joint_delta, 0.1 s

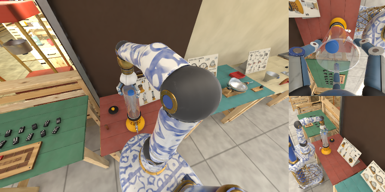R joints -27 -8 -36 111 -6 73 -139, 386 -77 455, 6 -2 -100, -67 74 -5, 93, tips 0 -52 147, 49 27 147, -48 26 147. Torso joints 571. Base. Camera 3 104 873, 54 -40 -74, -60 -80 0

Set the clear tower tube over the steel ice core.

R506541478468530517462485t500506500i476494498m524493497
